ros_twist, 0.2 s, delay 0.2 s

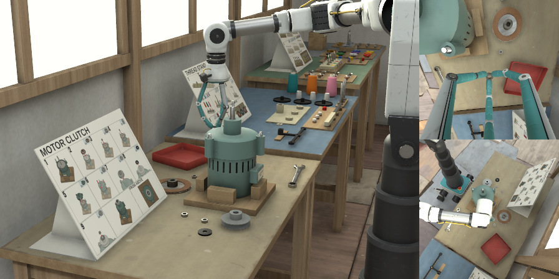R 576 -352 177, 0 0 -100, 75 -66 0, 13, tips 0 -12 199, 11 7 199, -11 6 199. Base. Camera 59 1417 696, 28 -91 -29, -96 -29 1

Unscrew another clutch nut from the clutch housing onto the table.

twist: {linear: {x: 0.015, y: -0.015, z: -0.080}, angular: {x: 0.03, y: -0.01, z: -0.68}}
gripper: {position: 0.000}
thumb: {thumb_x: 0.000, thumb_y: 0.000, thumb_z: 0.000}
index: {index_x: 0.000, index_y: 0.000, index_z: 0.000}
middle: {middle_x: 0.000, middle_y: 0.000, middle_z: 0.000}
cmd_vel: {linear: {x: 0.000, y: 0.000}, angular: {z: 0.00}}
